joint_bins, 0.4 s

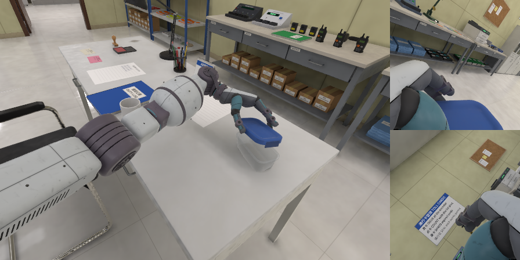R joints 68 16 -18 137 -19 -67 110, 743 -132 1160, 84 52 12, 49 -84 25, 119, tips 21 -14 152, 30 130 154, 6 130 155. L joints 104 30 -21 27 100 -90 -16, 953 354 871, -31 -83 -47, -92 38 -6, 94, tips 28 -11 154, 30 -130 154, 4 -121 155. Torso joints 271. Camera 449 34 1294, 48 61 -63, 81 -59 4

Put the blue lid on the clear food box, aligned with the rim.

128 128 128 128 128 128 128 255 128 128 128 128 128 128 128 128 128 110 134 132 158 129 140 142 169 128 128 128 128 128 128 128 128 128 128
